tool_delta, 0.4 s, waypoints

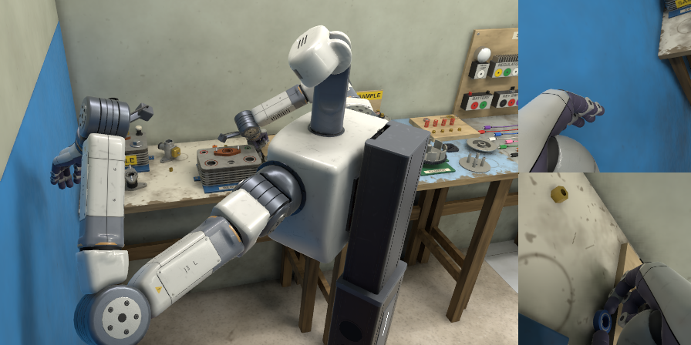R 34 880 1581, 39 92 5, -9 -1 100, 10, tips 17 28 106, 18 63 108, 7 43 69, -10 41 61, -21 40 55. L -321 540 806, 0 100 0, 79 0 -61, 96, tips 15 12 123, 21 -106 124, 4 -106 125, -13 -107 122, -28 -104 102. Base. Camera 879, 2 52 86, 100 -3 0

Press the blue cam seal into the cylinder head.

R503499494500500500498t500501499i500498499m500500500r500500500l500500500 L500500500 B500500500
